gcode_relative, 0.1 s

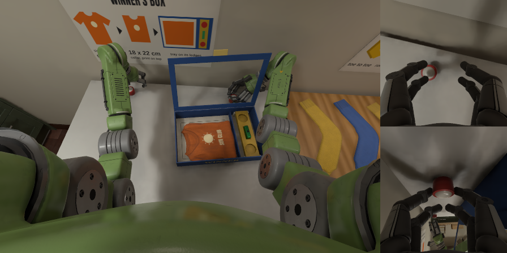R 590 -173 36, -12 63 -77, -99 -15 3, 36, tips 18 -26 146, 18 26 146, -18 10 142, -18 -11 142. L 618 320 67, 36 8 -93, 20 -98 0, 64, tips 18 40 147, 18 -40 146, -18 -40 147, -18 40 147. Base. Camera 96 4 674, 44 3 -90, 7 -100 0

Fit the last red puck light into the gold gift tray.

T1 G91 G1 X-0.4 Y-0.1 Z0.5 A0.0 B0.0 C0.0 S21.3
T1 M100 (thumb) 0.0 -2.0 0.5
T1 M100 (index) 0.0 3.1 1.2
T1 M100 (middle) 0.0 2.6 0.8
T1 M100 (ring) 0.0 -2.6 0.8
T2 G91 G1 X0.0 Y0.0 Z0.0 A0.0 B0.0 C0.0 S64.6
